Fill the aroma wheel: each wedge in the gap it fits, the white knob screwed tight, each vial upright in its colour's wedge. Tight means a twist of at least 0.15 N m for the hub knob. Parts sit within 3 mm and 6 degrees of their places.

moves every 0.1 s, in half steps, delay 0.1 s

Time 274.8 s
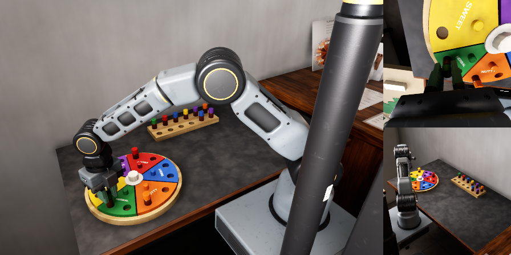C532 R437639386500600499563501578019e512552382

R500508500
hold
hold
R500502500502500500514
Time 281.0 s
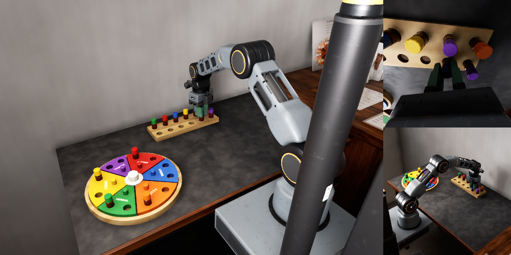C532 R506643507501600500570500572019e540561436

R492444487
R485434467
R475448440
R466470416
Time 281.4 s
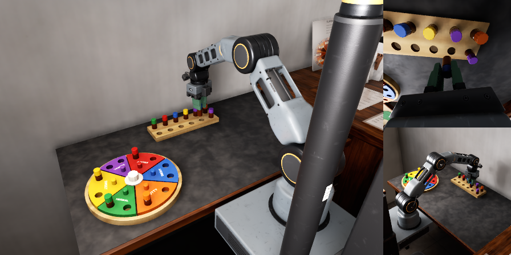C532 R504631502500600501570499572019e541556432

R458488403
R456496398
R456500398
R455500398
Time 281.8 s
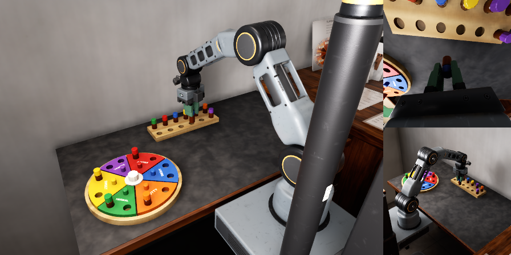C532 R495629481501600501570499572019e540546419

R455500396
R455500396
R457500396
R456500398
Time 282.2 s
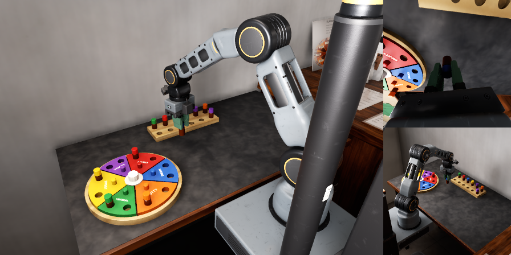C532 R485629459500600501570499572019e539540408

R455500398
R456502400
R461514411498500500500
R468528429
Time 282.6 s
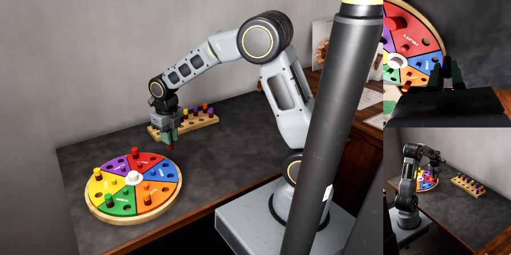C532 R476629437500600501570499572019e538537399

R480534457
R492528483
R499514496
hold
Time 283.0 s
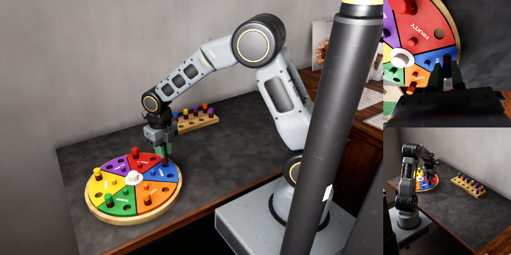C532 R472635429501600500570500572019e535538396

R500500500
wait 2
R500506500
R502514500
R502516500
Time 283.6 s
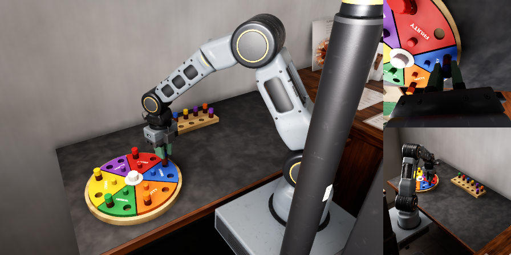C532 R472636429501600500570500572019e534538397

R500516502
R500516500
R500518500
R500514500
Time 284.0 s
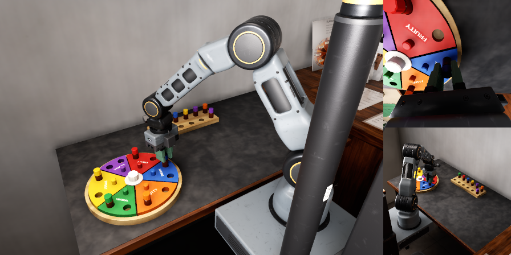C532 R473640429501600500570500572019e532539397

R500508500
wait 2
R500502500500500500515
R500502500500500500510
hold
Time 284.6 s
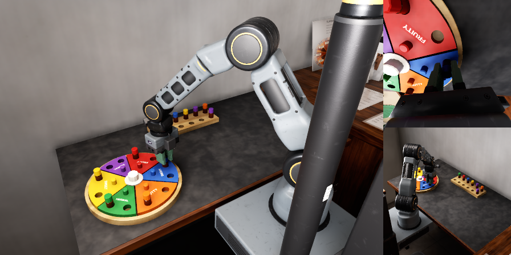C532 R473642429501600500570500572019e532540398

hold
hold
hold
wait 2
R500484502
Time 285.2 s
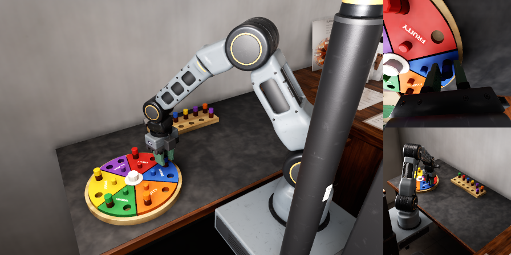C532 R473642429501600500570500572029e531540398

R501466504
R508452513
R516448529500500500505
R528464555500502500500
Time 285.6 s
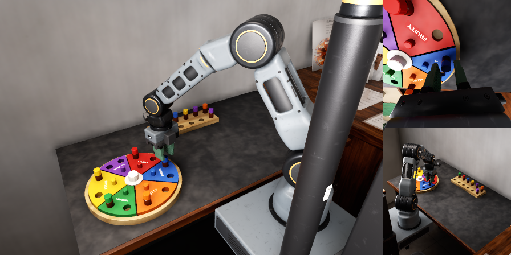C532 R473636430501600500570500572029e535538397

R541486579
R549498592500504500500
R550500596
R550500596
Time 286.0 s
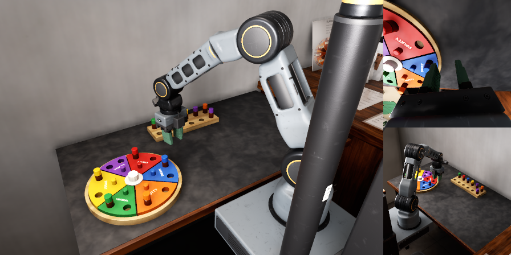C532 R481631445500600500571500570034e539537401

R552500599500502500500
R552500599502504500500
R552502597502504500500
R550502596
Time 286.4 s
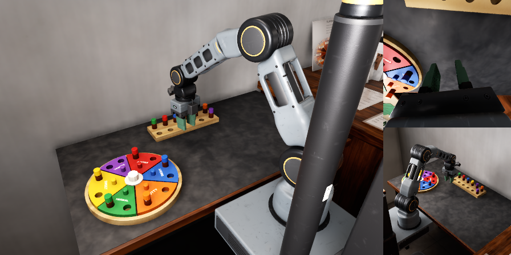C532 R492631466500600499572501569034e541540411

R550500598500502498500
R550500598500504498500
R550502596502504500500
R552502597
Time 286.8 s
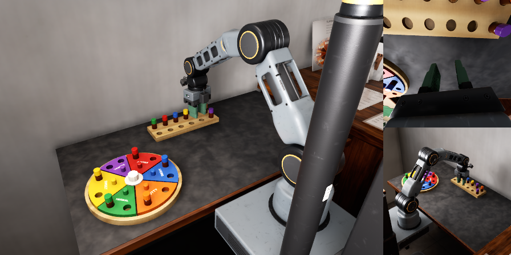C532 R503631488500600499574500567034e543546422

R551502594502502500500
R544508585500504500500
R534514568
R520518541
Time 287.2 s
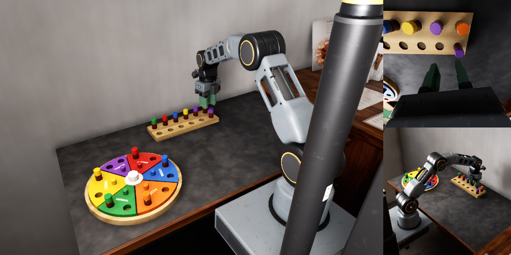C532 R514631508500600499575501566034e545556434

R510518518
R503512505
hold
hold
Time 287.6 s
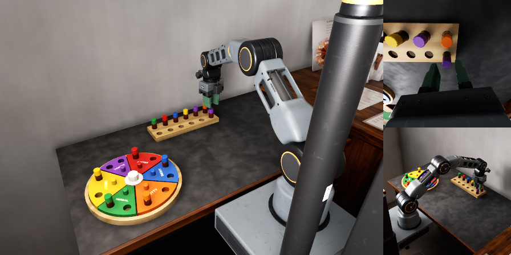C532 R517635513500600499576500565034e546560438

hold
hold
R498516500
R498532498502500500500
R500538498
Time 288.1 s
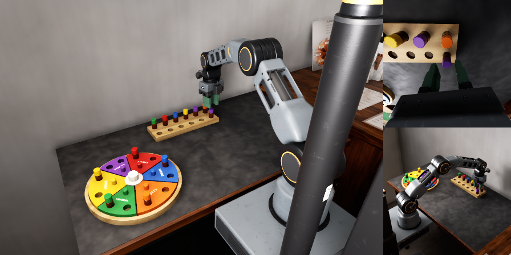C532 R517636513500600500576500565034e546561438

R502530498502502500466
R500520500
R500508500500500500500
R500502500
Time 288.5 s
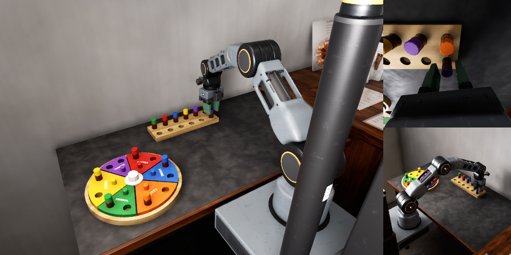C532 R517643513500600501576500565034e545562439

hold
hold
hold
R500484500
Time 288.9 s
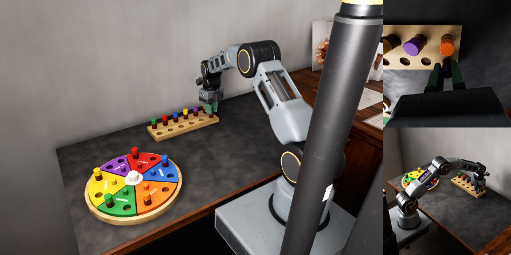C532 R517643513500600501576500565019e545562439

R498466500
R487438490
R473424476500498500500
R450426454
